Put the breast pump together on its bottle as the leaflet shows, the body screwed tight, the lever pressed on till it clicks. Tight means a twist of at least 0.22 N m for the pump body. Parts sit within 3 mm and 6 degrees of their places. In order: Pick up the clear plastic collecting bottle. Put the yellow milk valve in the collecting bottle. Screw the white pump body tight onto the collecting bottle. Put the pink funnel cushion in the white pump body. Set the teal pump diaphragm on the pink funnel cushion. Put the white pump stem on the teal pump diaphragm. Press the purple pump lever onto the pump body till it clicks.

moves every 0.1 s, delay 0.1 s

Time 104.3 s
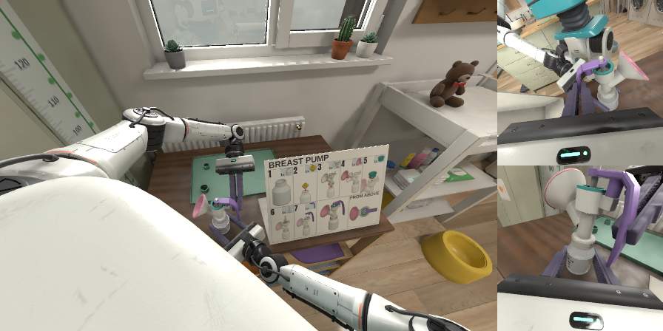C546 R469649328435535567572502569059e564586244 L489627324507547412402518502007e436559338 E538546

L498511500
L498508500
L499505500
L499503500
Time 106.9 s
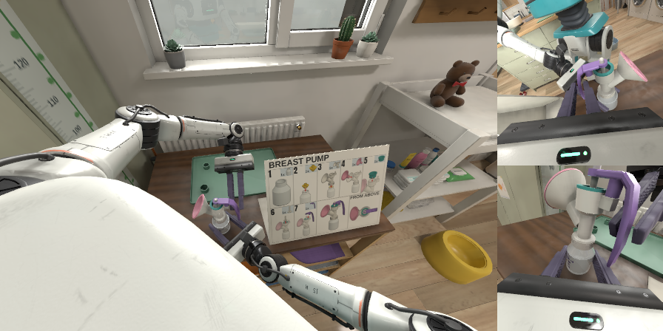C546 R469649328435536567572500569059e564585245 L488624325508550414402519502018e434557338 E538546

L499485522
R500499501500500500500 L498478526
L498475526
R501499499 L498478520
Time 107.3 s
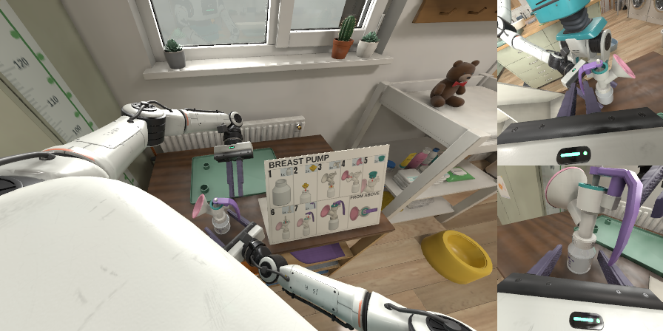C546 R469650327435536567572500570090e564585245 L487618333508549413402519502018e438555339 E538546

R502500497 L498484515e513487504
R503500497 L499486513e516480505
R504499496 L499486512e520476506
R507499493 L499489510e521478504
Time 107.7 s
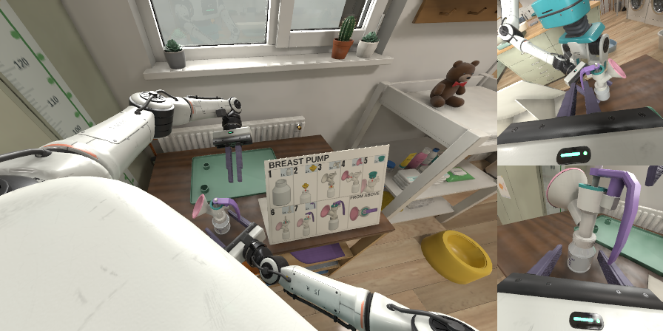C546 R470650327435536567572500570090e565585244 L487610341508549413402519502018e444549340 E538546

R510499490 L500491508e521481502
R513496487 L499494506e516487500
R517494483 L499498503e508493499
R521492478 Le502499500
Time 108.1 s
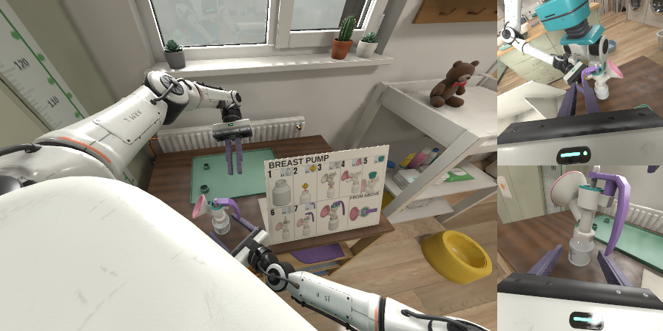C546 R474649322435536567572500570090e571584243 L486605345508549413402519502018e452541341 E538546

R523488476
R524486475
R523486476
R518489481
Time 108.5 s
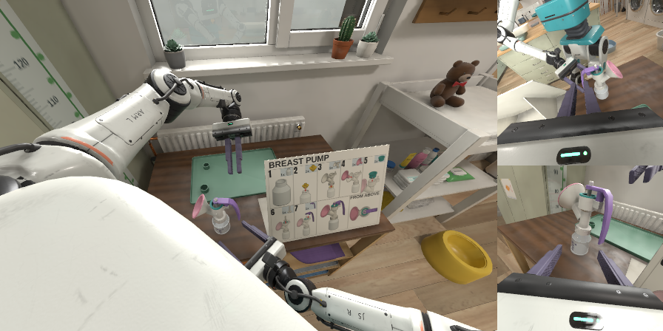C546 R485644312435536567572500569090e584578239 L486605345508549413402519502018e453541341 E538546

R512493487
R506496493e508495496
Re502497500
R500500500
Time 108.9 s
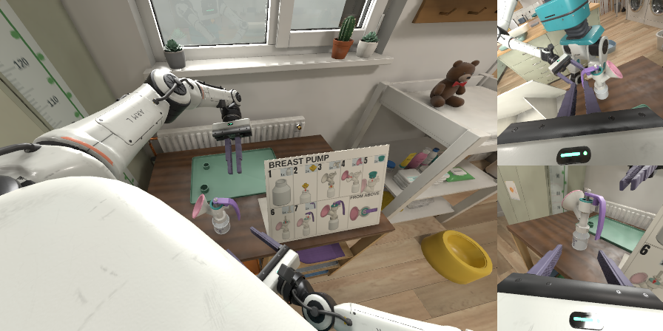C546 R491640305435536567572500570090e592574235 L486605345508549413402519502018e453541341 E538546

hold
hold
hold
hold
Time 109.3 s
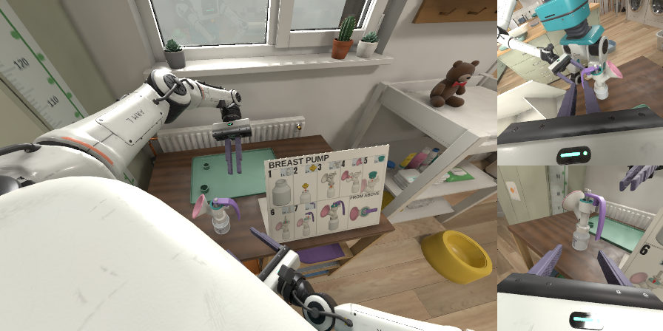C546 R491640305435536567572500570090e591574235 L486605345508549413402519502018e453541341 E538546

hold
hold
hold
hold
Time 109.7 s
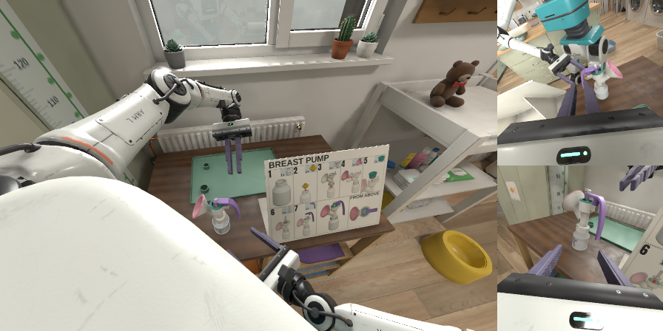C546 R491640305435536567572500570090e591574235 L486605345508549413402519502018e453541341 E538546

done
